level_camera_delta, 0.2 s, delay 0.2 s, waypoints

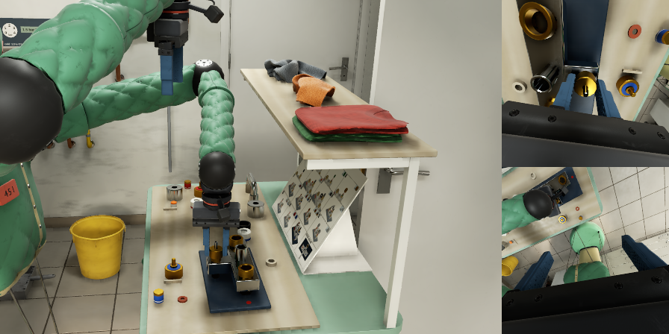R -145 217 1054, 0 100 0, -3 0 -100, 110. L -64 657 1189, 0 100 -1, -100 0 -2, 33. Camera 1593, 1 35 94, 100 -3 0

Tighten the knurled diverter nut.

R500500501500500500500 L499500501500522499491
